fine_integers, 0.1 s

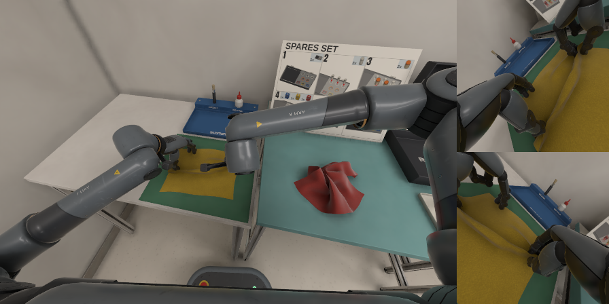R 464 4 768, 1 1 -100, 100 6 1, 0, tips 18 43 121, 25 59 124, 6 60 123, -14 43 56. L 494 178 771, 5 -1 -100, -89 45 -5, 69, tips 19 -10 124, 28 -96 124, 6 -94 124, -13 -41 67. Base. Head 2 50. Camera 126 1 1257, 64 2 -77, 3 -100 0
46412,409,76808,-21453,-22895,-215,0,1836,4339,12079,2456,5874,12428,560,5998,12307,-1355,4270,5624,49360,17773,77055,-16282,26408,-554,6876,1889,-977,12388,2812,-9620,12395,560,-9385,12445,-1313,-4054,6674,0,0,0,332,8719

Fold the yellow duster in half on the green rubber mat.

46417,373,76464,-21461,-22875,-116,0,2036,6437,11075,2356,4461,11901,560,4939,11815,-1342,4274,5615,49150,18072,76341,-16319,26445,-451,9600,1689,2123,11788,2812,-9520,12495,560,-9469,12439,-1337,-4061,6700,-9,1,2,326,8719
